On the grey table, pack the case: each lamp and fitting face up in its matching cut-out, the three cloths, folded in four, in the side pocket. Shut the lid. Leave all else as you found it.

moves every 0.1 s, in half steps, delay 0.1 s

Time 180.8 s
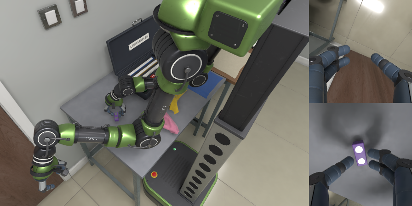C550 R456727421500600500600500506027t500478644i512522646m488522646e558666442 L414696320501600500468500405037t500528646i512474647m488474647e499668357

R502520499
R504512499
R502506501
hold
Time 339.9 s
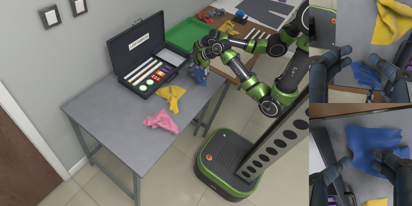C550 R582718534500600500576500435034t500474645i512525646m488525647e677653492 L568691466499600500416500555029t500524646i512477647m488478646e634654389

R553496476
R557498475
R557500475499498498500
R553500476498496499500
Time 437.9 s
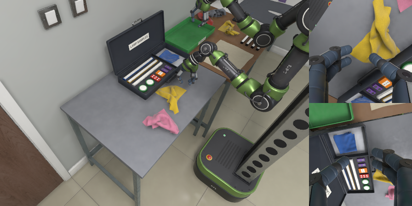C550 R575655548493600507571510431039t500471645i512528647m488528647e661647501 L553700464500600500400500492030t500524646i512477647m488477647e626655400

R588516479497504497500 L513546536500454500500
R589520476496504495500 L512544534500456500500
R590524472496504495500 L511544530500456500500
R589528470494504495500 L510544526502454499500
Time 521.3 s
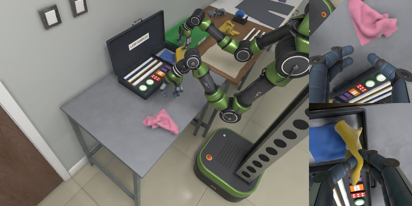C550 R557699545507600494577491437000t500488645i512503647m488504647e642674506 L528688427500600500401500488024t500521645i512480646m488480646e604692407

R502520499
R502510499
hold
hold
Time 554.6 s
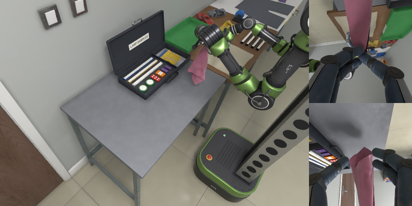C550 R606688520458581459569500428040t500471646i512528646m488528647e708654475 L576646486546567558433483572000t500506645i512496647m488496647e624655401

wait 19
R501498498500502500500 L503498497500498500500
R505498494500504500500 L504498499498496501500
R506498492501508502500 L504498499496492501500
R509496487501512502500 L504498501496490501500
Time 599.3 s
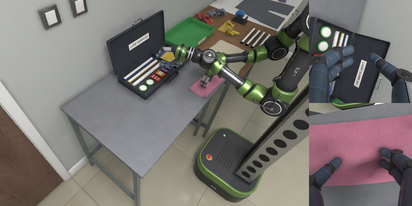C550 R598732496500600499433499426063t500459645i512539647m488539647e669651484 L514661462422558526445418518024t500522645i512480647m488480647e635655392

Rt500505500i500495500m500495500
R502504499499500502500t500505500i500495500m500495500
Ri500495500m500495500
Rt500505501i500495500m500495500
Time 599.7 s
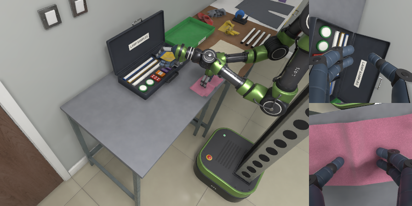C550 R597732496499600499433499425054t500463645i512534647m488534647e669651484 L514661462422558526445418518024t500522645i512480647m488480647e635655392

Ri500495500m500495500
Rt500504501i500495500m500495500
Rt500505500i500495500m500495500
Rt500505500i500495500m500495500
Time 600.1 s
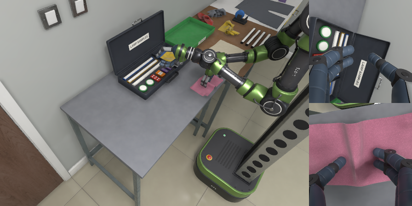C550 R598732496499600499433499426045t500466646i512528647m488529647e669651484 L514661462422558526445418518024t500522645i512480647m488480647e635655393

R501504498497500503500t500505500i500495500m500495500
Rt500505500i500495500m500495500
R504504499t500505500i500495500m500495500
R504504499497500503500t500505500i500495500m500495500
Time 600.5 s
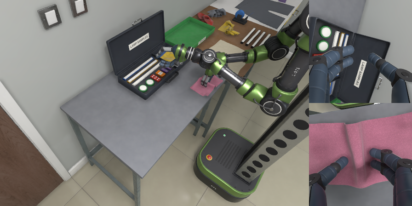C550 R597732496499600499433498426035t500471645i512522647m488523647e669651484 L514661462422558526445418518024t500522645i512480647m488480647e635655393

Rt500504500i500495500m500495500
R502504499497500503500t500504500i500495500m500495500
R502504499495500504500t500504500i500495500m500495500
Rt500504501i500495500m500495500
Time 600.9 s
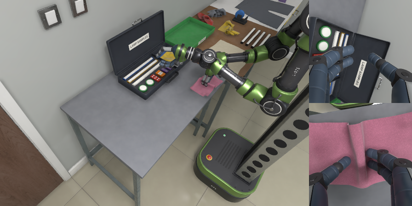C550 R597732496498600498433497426025t500475645i512517647m488517647e670651484 L514661462422558526445418518024t500522645i512480647m488480647e635655392

R504504499497500503500t500504501i500495500m500495500
Rt500504501i500495500m500495500
R504506499t500504500i500495500m500495500
Rt500504500i500495500m500495500
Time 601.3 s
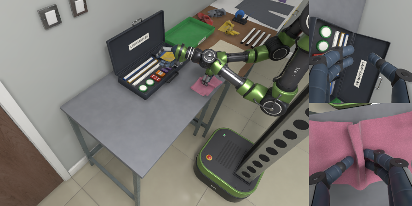C550 R597731496497600496433495426014t500481645i512511647m488512647e671652484 L514661462422558526445418518024t500522645i512480647m488480647e635655392

Rt500504501i500495500m500495500
Rt500503501i500494500m500495500
Rt500503501i500494500m500494500
Rt500504501i500494500m500494500
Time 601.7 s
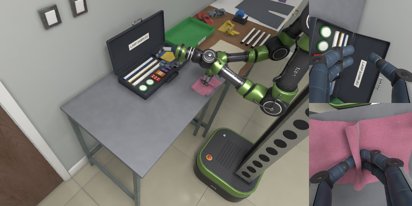C550 R597731496496600496433495426003t500486645i512506647m488507647e671652484 L514661462422558526445418518024t500522645i512480647m488480647e635655393

Rt500505500m500494499
Rt500501500i500497499m500498499
Rt500506497i500493497m500494497
Rt500510496i500490496m500491496
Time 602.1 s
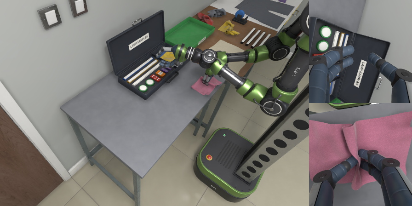C550 R597731496496600496433494426000t500487646i512504648m488504647e671652484 L514661462422558526445418518024t500522645i512480647m488480647e635655393

Rt500512495i500489495m500489496
hold
hold
Rm500491496
hold
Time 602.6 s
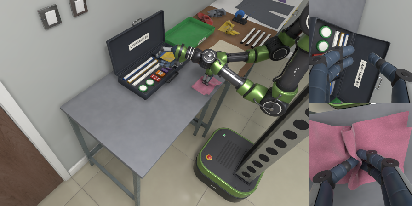C550 R597731496496600496433494426000t500488645i512502647m488502647e671652484 L514661462422558526445418518024t500522645i512480647m488480647e635655393

R504502501500498500500
R504496501
R504486501500496500500
R504470499500492500500
R504458499500490500500
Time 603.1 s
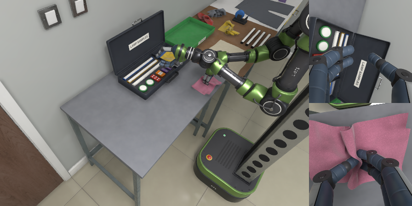C550 R597730496496600496435494424000t500489645i512501647m488502647e672652484 L514661462423558526445418518024t500522645i512480647m488480647e635655392

R502450499502488499500
R503448503502484499500
R503446510501478498500
R503446518503470497500
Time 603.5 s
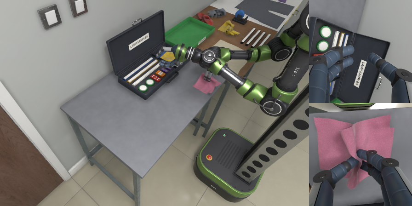C550 R598721496497600496442495418000t500489645i512501647m488502647e675653484 L514661462422558526445418518024t500522645i512480647m488480647e635655392

R505444524504464499500
R506444527506458498500
R507444529506456498500
R503444530506454498500
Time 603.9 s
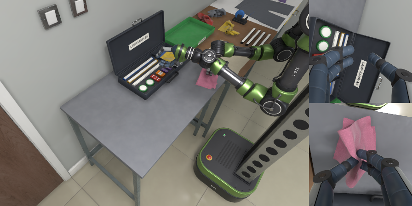C550 R598711501499600498463498407000t500489645i512501647m488502647e679653484 L514661462422558526445418518024t500522645i512480647m488480647e635655392

R503448530506454498500
R498454530506454500500
R491462528504454501500
R487466527504454501500
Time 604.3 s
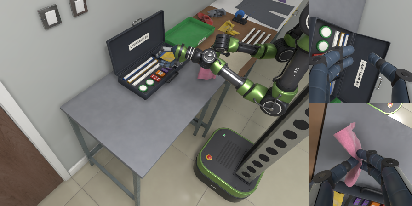C550 R598703506500600501490501401000t500489645i512501647m488502647e682654485 L514661462422558526445418518024t500522645i512480647m488480647e635655392

R487470527505456503500
R487470527505456503500
R485470527505454503500
R485470525505454503500
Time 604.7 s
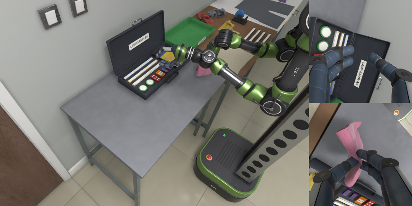C550 R595698511499600503517503402000t500489645i512501647m488502647e684654485 L514661462422558526445418518024t500522645i512480647m488480647e635655392

R485472525505454503500
R485470525505454503500
R485470525505454503500
R485470527506456505500
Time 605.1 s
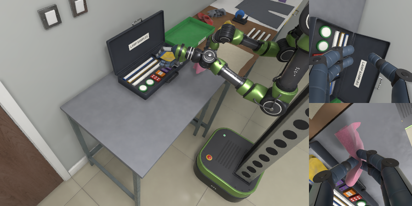C550 R592693515497600505544506410000t500489645i512501647m488502647e685655486 L514661462422558526445418518024t500522645i512480647m488480647e635655392

R487472527506456505500
R487470527505456503500
R486472525505456503500
R488474522505462503500
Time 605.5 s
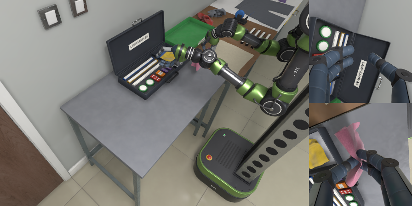C550 R589688520494600506566509425000t500489645i512501647m488502647e686655486 L514661462422558526445418518024t500522645i512480647m488480647e635655392

R490482515503472503500
R495486510502482501500
hold
hold
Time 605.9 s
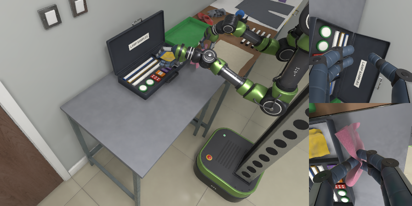C550 R587685522492599507575510435000t500489645i512501647m488502647e686655487 L514661462422558526445418518024t500522645i512480647m488480647e635655392

hold
hold
hold
hold
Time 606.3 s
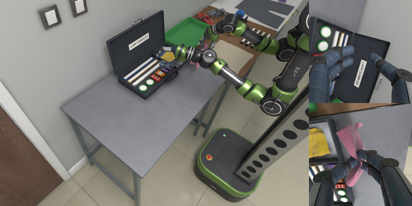C550 R587685522492599507575511435000t500489645i512501647m488502647e686655487 L514661462422558526445418518024t500522645i512480647m488480647e635655392

hold
hold
hold
hold
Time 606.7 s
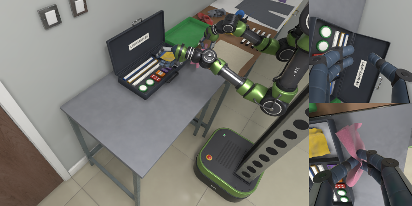C550 R587685522492599507575510435000t500489645i512501647m488502647e686655487 L514661462422558526445418518024t500522645i512480647m488480647e635655392

hold
hold
L502498499
Re498506501 Le498506501
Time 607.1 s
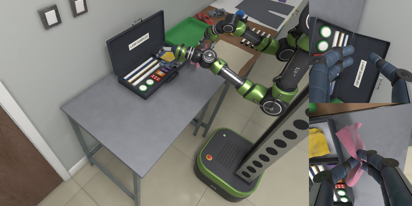C550 R587685522492599507575510435000t500489645i512501647m488502647e686655487 L514661462422558526445418518024t500522645i512480647m488480647e635655392

R502498499e496512501 L502496499e499514502
Re492520502 Le497522503
Re490526503 Le495528504
Re488530503 Le495532504
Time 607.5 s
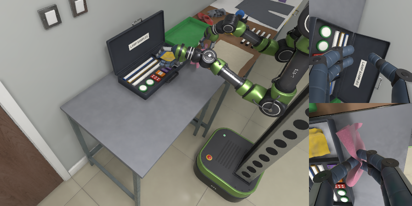C550 R587685522492599507575511435000t500489645i512501647m488502647e685657487 L514661462423558526445418518024t500522645i512480647m488480647e635658393

Re487534504 Le493538506
Re485540504 Le492542507
R502496499e481544506 Le490548507
Re479546506 Le488550510
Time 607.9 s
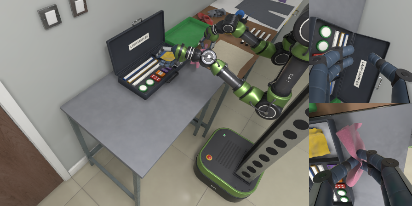C550 R587685522492599507575511435000t500489645i512501647m488502647e683664488 L514660462422558526445418518024t500522645i512480647m488480647e634665394

Re477546507 Le486552510
Re477546507 Le484552511
Re474546505 Le485552513
Re473546506 Le483552513
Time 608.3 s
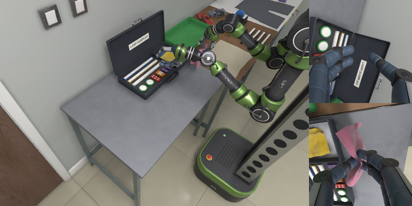C550 R587685522492599507575511435000t500489645i512501647m488502647e679672489 L514661462423558526445418518024t500522645i512480647m488480647e631674396

Re473546506 Le481552514
Re471544507 Le479552514
Re471544507 Le480552516
R502500499e469542507 Le478552517
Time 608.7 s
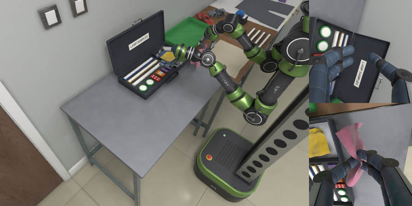C550 R587685522492599507575511435000t500489645i512501647m488502647e676678489 L514660462422558526445418518024t500522645i512480647m488480647e629681397

Re469542507 Le476552517
Re469540507 Le476548517
Re473532508 L502500499e480540516
R502500499e477526507 Le483532513
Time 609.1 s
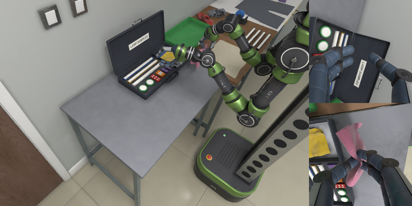C550 R587685522492599507575511435000t500489645i512501647m488502647e670687491 L514661462422558526446418518024t500522645i512480647m488480647e624691401

Re483520505 Le486524510
hold
Re492510502 Le493512504
hold
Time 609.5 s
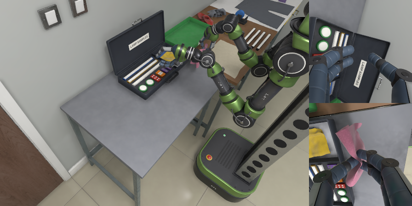C550 R587685522492599507575511435000t500489645i512501647m488502647e667689491 L514661462422558526445418518024t500522645i512480647m488480647e622694402

hold
hold
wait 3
R497502503
R488502510
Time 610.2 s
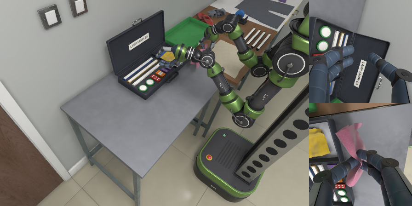C550 R587685522492599507575510435000t500489645i512501647m488502647e667690492 L514661462422558526446418518024t500522645i512480647m488480647e622695403

R474504518498498499500
R464506527
R455510532497498497500
R452510535497498497500
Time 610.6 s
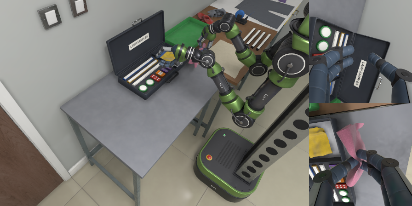C550 R582687526493600506576509435000t500489645i512501647m488502647e662688494 L514661462423558526445418518024t500522645i512480647m488480647e622695403

R449510538
R449510538498498499500
R451510537497498497500
R452510537497498497500
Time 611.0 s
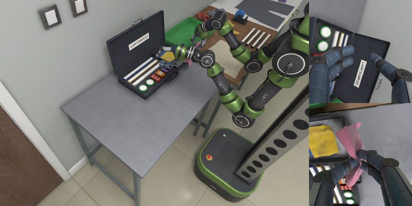C550 R573689533495600504577506436000t500489645i512501647m488502647e655684498 L514661462423558526445418518024t500522645i512480647m488480647e622695403

R454512534496498495500
R456512534494500495500
R458512533494500493500
R460514533494500493500
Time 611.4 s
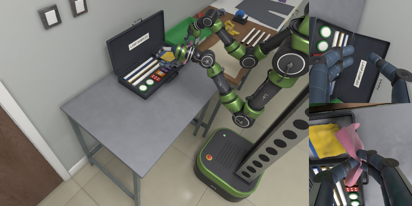C550 R565691539499600501577501436000t500489645i512501647m488502647e648679502 L514661462423558526445418518024t500522645i512480647m488480647e622695402

R465516529494500493500
R470518525494500493500
R480522518494500493500
R487524512494500495500
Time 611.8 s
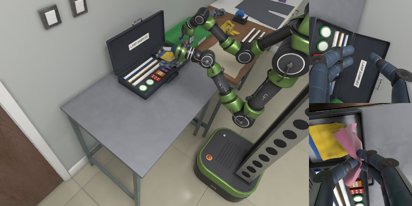C550 R559694544504600497577495437000t500489645i512501647m488502647e642674506 L514661462423558526445418518024t500522645i512480647m488480647e622695403

R495528506496500495500
R499526502497500497500
R500522500497500497500
R500516500
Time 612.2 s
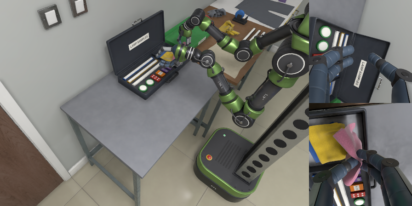C550 R557699545507600494577491437000t500489645i512501647m488502647e642674507 L514661462423558526445418518024t500522645i512480647m488480647e622695402

hold
hold
hold
hold
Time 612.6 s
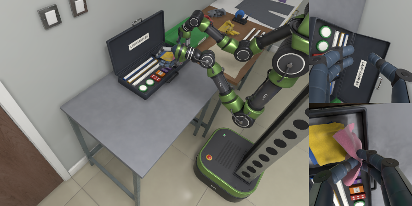C550 R557701545508599493577490437000t500489645i512501647m488502647e642673507 L514661462423558526445418518024t500522645i512480647m488480647e622695402

hold
hold
R504502499499500498500
R504506499
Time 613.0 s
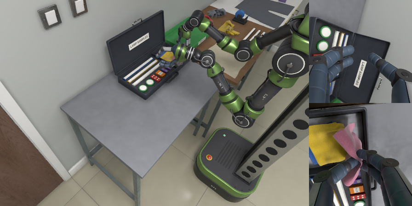C550 R557701545508599493577490437000t500489645i512501647m488502647e642673507 L514661462423558526445418518024t500522645i512480647m488480647e622695402

R505514496497500497500
R507520496497500497500
R509526495496500495500
R509528495496500495500
